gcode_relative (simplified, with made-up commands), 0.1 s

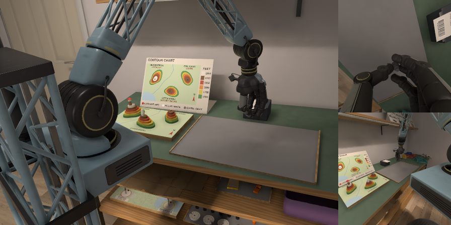R 730 -89 143, 14 -2 -99, 98 -13 14, 11, tips 0 -14 174, 30 1 174, 0 21 179, -30 1 174. Base. Camera -219 -661 661, 59 69 -42, 73 -68 -9

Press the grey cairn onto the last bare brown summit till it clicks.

G91 G1 X-6.7 Y26.6 Z0.2 A0.0 B-0.8 C0.0 S0.1
